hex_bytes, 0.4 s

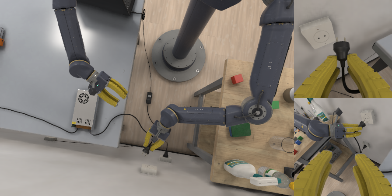R -128 912 91, 72 38 -58, -68 57 -47, 48. L 7 1038 -146, -44 58 -68, -84 -1 54, 16. Camera 1122, 0 99 11, 100 0 0

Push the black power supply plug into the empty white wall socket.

80080080080080080093481C7168EA9DE71D50BFFF
